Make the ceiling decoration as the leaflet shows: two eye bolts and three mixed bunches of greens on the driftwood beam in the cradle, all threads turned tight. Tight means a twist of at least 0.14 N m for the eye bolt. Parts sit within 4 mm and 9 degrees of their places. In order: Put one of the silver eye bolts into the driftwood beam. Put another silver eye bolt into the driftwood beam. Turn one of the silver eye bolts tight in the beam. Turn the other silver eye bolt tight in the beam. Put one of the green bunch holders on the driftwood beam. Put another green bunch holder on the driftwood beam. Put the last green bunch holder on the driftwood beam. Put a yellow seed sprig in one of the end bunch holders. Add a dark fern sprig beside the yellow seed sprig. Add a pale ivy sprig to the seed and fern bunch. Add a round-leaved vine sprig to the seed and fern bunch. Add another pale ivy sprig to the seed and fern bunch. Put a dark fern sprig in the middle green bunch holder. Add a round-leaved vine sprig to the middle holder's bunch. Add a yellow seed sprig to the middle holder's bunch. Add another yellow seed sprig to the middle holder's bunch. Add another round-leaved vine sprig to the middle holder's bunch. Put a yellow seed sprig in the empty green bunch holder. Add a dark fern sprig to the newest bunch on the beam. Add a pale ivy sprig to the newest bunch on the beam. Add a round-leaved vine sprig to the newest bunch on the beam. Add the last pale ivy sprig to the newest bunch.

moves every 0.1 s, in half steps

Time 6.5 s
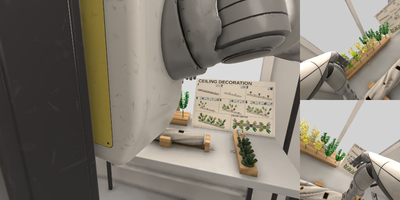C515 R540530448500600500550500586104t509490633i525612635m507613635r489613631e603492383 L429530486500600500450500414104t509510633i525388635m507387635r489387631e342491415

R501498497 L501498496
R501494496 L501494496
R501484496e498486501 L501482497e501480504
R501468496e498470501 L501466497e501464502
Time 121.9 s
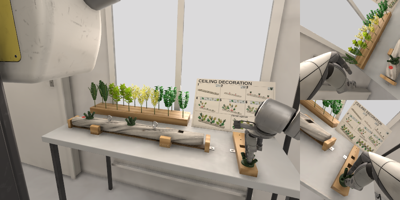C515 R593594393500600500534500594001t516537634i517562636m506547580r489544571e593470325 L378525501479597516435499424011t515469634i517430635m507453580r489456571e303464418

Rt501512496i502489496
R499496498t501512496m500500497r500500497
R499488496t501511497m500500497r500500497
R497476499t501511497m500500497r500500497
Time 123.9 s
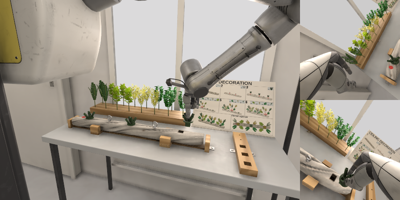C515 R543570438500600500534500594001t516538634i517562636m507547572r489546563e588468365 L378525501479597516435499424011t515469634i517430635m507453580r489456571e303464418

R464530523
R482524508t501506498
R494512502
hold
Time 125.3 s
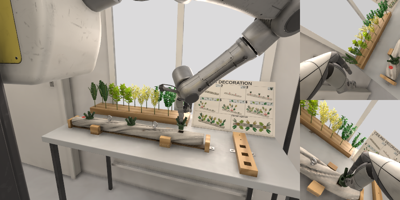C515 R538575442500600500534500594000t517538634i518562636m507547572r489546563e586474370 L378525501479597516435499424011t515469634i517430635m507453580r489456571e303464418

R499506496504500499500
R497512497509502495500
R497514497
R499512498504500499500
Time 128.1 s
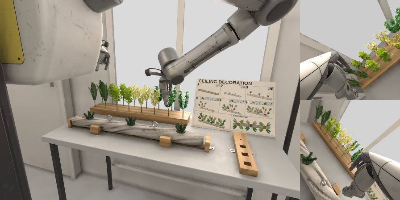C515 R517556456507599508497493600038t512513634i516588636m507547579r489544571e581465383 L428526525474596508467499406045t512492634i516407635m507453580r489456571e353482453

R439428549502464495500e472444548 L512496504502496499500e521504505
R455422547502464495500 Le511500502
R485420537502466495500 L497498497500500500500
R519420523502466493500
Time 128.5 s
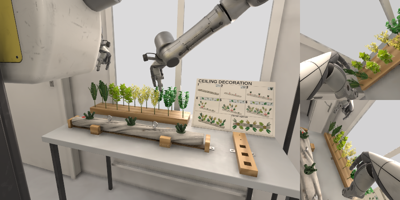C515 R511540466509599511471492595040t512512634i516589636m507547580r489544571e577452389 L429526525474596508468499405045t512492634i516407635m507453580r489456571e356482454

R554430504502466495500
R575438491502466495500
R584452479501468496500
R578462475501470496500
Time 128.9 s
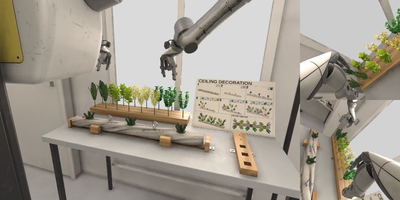C515 R526528464510598515449492585040t512512634i516589636m507547580r489544571e581438376 L430526525474596508468499405045t512492634i516407635m507453580r489456571e355482454

R559476480501478497500
R536486487499486498500
R517494494499494498500
hold
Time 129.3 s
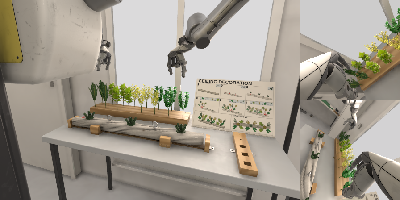C515 R533525462509598516441492580040t512512634i516589636m507547580r489544571e583431370 L429526525474596508468499405045t512492634i516407635m507453580r489456571e356482454

hold
hold
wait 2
R495500498
hold
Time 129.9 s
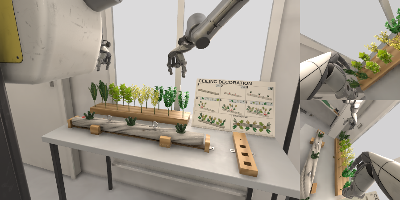C515 R533525462510598516441493580040t512512634i516589636m507547580r489544571e583431370 L429526525474596508468499405045t512492634i516407635m507453580r489456571e355482454

hold
R497498497
hold
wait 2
Re503512501
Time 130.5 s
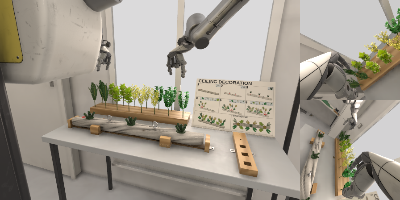C515 R533526462510598516441493580040t512512634i516589636m507547580r489544571e583431370 L429526525474596508468499405045t512492634i516407635m507453580r489456571e355482454

Re509528495
Re514538491
Re514542491
Re515548488
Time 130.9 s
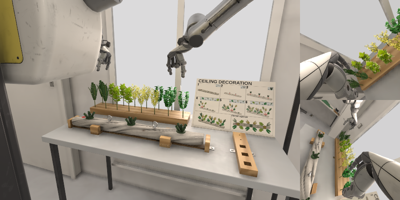C515 R533526462510598516441493580040t512512634i516589636m507547580r489544571e585438367 L429526525474596508468499405045t512492634i516407635m507453580r489456571e355482454

Re512552492
Re514556487
Re512558487
Re509558490
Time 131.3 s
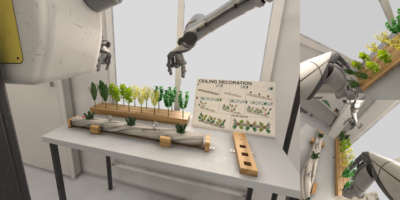C515 R533526462510598516441493580040t512512634i516589636m507547580r489544571e589449363 L429526525474596508468499405045t512492634i516407635m507453580r489456571e355482454

Re507564491
Re506570494
Re502570495 Le504500501
hold
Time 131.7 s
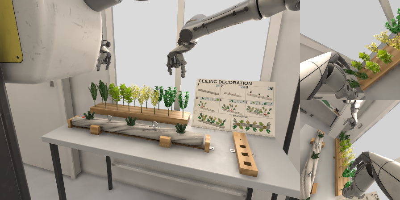C515 R533526462510598516441493580040t512512634i516589636m507547580r489544571e590462360 L429526525474596508468499405045t512492634i516407635m507453580r489456571e355482454

hold
Re498506507
hold
hold
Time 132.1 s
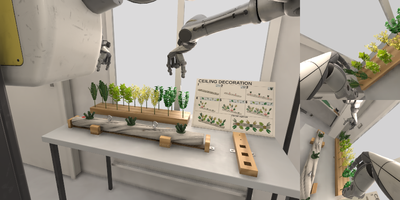C515 R533526462510598516441493580040t512512634i516589636m507547580r489544571e590465360 L429526525474596508468499405045t512492634i516407635m507453580r489456571e355482454

B500502500
B502508498
B505519494
B508530490
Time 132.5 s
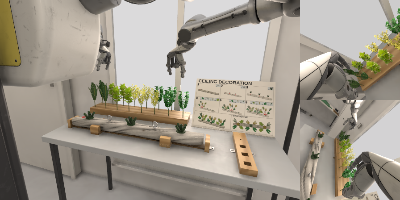C515 R532526462509598516442492581040t512512634i516589636m507547580r489544571e587464360 L429525526473596508467499406045t512492634i516407635m507453580r489456571e353482456

B511541488
B513550486
B515557483
B517562481
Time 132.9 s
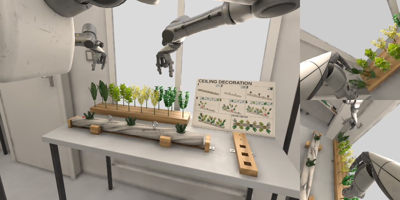C515 R518526469511598516445493583040t512512634i516589636m507547580r489544571e570465365 L418526537474596509463499407045t512492634i516407635m507453580r489456571e340482470

B518565481
B517566480
R497498499 B517564481
B516561482
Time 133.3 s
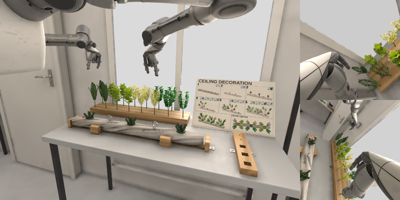C515 R502526478511598515450493586040t512512634i516589636m507547580r489544571e548464370 L405526552475596511458499409045t512492634i516407635m507453580r489456571e325482489

B515556484
B513548485
B511539488
B508529491
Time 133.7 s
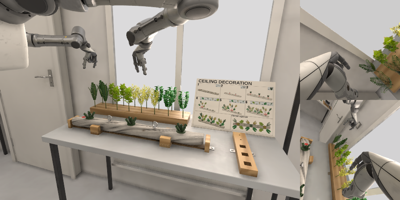C515 R488525486512598514454493588040t512512634i516589636m507547580r489544571e531464376 L396526564476596512454499411045t512492634i516407635m507453580r489456571e313482504

B504518495
B501508498
hold
hold
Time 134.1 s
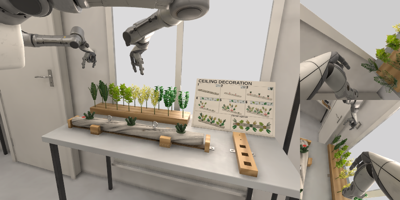C515 R486525487512598514455493589040t512512634i516589636m507547580r489544571e527464377 L394526566475596512453499412045t512492634i516407635m507453580r489456571e310482508

hold
hold
hold
hold
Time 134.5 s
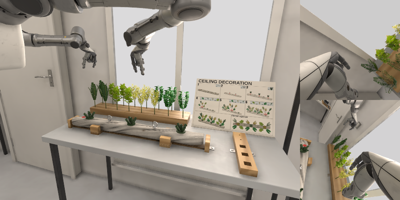C515 R486526487512598514455493589040t512512634i516589636m507547580r489544571e527464377 L394526566475596512453499412045t512492634i516407635m507453580r489456571e310482508

hold
hold
hold
R498498501
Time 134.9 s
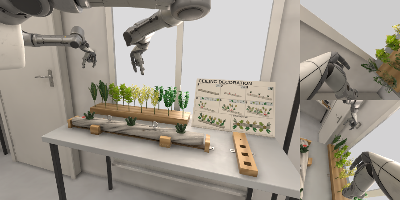C515 R486526487512598514455493589040t512512634i516589636m507547580r489544571e527464377 L394526566475596512453499412045t512492634i516407635m507453580r489456571e310482508

R497500510500496500500
R498502524501490497500
R502508548501478496500
R505518568500468494500
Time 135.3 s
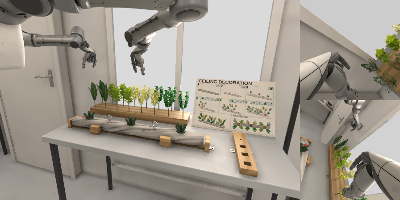C515 R487527493512598516447493585040t512512634i516589636m507547580r489544571e526465383 L394526566475596512453499412045t512492634i516407635m507453580r489456571e310482508

R503528582502464493500
R502536584502460493500
R501546580501458491500
R500554572501458491500
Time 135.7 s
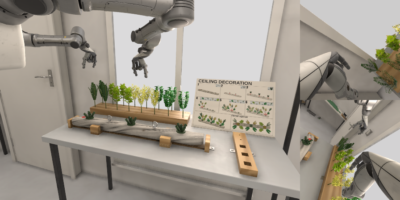C515 R488533508512598519428495569040t512512634i516589636m507547580r489544571e521467402 L394526566475596512453499412045t512492634i516407635m507453580r489456571e310482508

R496564561502460493500
R495572546502464493500
R497576527502472495500
R498572511502482495500
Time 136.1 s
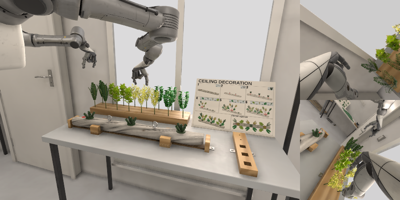C515 R487550521510597523411499545040t512512634i516589636m507547580r489544571e512479416 L394526566475596512453499412045t512492634i516407635m507453580r489456571e310482508

R498566501
R497554499e479532520
R499540498
R499524498
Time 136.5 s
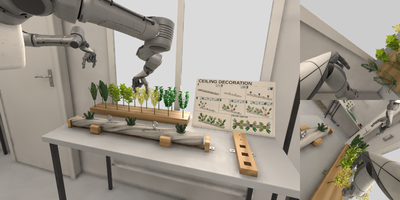C515 R487562522511597523409500542040t512512634i516589636m507547580r489544571e509486419 L394526566475596512453499412045t512492634i516407635m507453580r489456571e310482508

R499512496
hold
hold
R499496498
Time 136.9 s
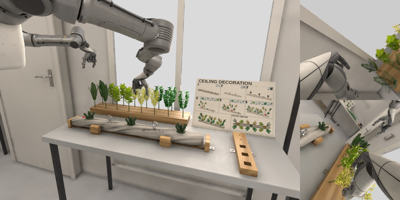C515 R487564522511597523409500542040t512512634i516589636m507547580r489544571e509487419 L394526566475596512453499412045t512492634i516407635m507453580r489456571e310482508

Rt501503500i500499500 L499500498
Rt501506500i500496500 L504506501500498500500
L515518505
Ri500496500 L530536513500494500500
